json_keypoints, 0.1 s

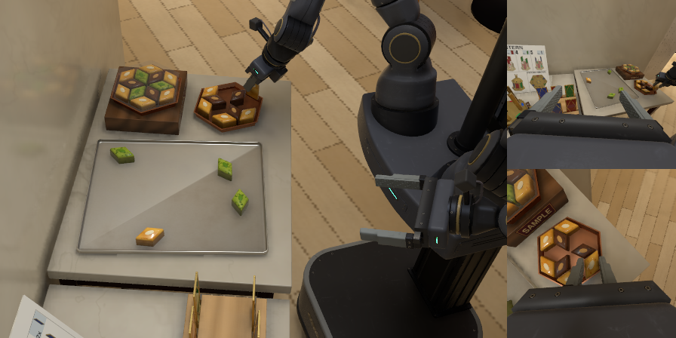R 373 -358 75, 25 -38 -89, -84 -55 0, 29. L 367 257 305, 76 -57 -29, -59 -80 2, 110. Base. Camera 806 818 1104, -25 -63 -73, -95 30 6
{"right": {"points": [343.4, -313.0, 182.0, 393.5, -344.9, 75.0, 352.9, -371.6, 75.0]}, "left": {"points": [275.7, 325.9, 339.7, 328.8, 204.8, 305.9, 406.1, 309.3, 303.2]}, "base": [0.0, 0.0, 0.000]}

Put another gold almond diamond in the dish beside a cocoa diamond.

{"right": {"points": [343.4, -312.8, 179.2, 393.1, -344.9, 72.1, 353.2, -371.2, 72.1]}, "left": {"points": [275.7, 326.1, 339.7, 328.8, 205.0, 305.9, 406.1, 309.5, 303.2]}}
